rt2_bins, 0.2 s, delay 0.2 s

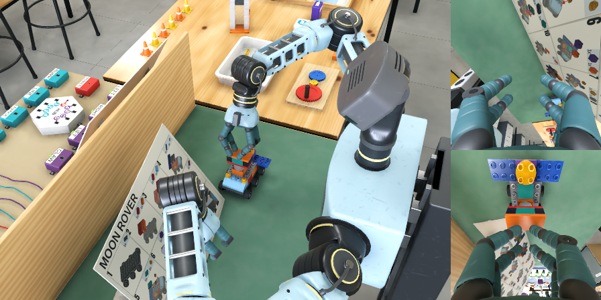R 391 -128 1055, 1 35 -94, -100 2 0, 11, tips 18 -14 131, 19 13 130, -19 13 130, -19 -13 130. L 332 184 1095, -8 -25 -97, 95 -32 1, 43, tips 19 30 131, 19 -29 131, -19 -30 131, -19 30 131. Base. Camera 39 718 1973, 29 -64 -71, -92 -39 -3

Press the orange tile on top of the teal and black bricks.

0 129 128 125 128 128 128 227 128 128 128 128 128 128 128 128 128 128 128 128 128 128 128 128 128 128 156 128 128 128 128 128 128 128 128 128 128 128 128 128 128 128
